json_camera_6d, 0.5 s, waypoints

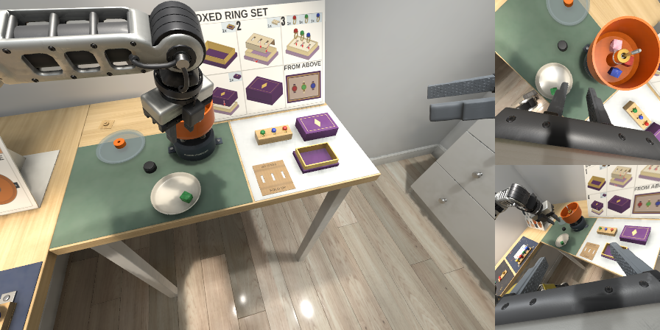R 269 -91 318, -80 -1 60, 54 -44 71, 110. L -137 -70 465, -24 42 88, 66 -59 46, 34. Base. Camera 483, 0 -62 -78
{"right": {"position": [0.269, -0.091, 0.318], "rotation": [-0.255, -0.897, -0.361, 0.543, -0.442, 0.714], "gripper": 0.110}, "left": {"position": [-0.137, -0.070, 0.465], "rotation": [-0.714, -0.689, 0.127, 0.656, -0.595, 0.464], "gripper": 0.034}, "base": [0.000, 0.000, 0.000]}

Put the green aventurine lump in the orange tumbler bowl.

{"right": {"position": [0.269, -0.091, 0.318], "rotation": [-0.255, -0.897, -0.361, 0.544, -0.442, 0.714], "gripper": 0.110}, "left": {"position": [-0.144, 0.050, 0.509], "rotation": [-0.488, -0.864, -0.125, 0.773, -0.495, 0.397], "gripper": 0.034}, "base": [0.000, 0.000, 0.000]}
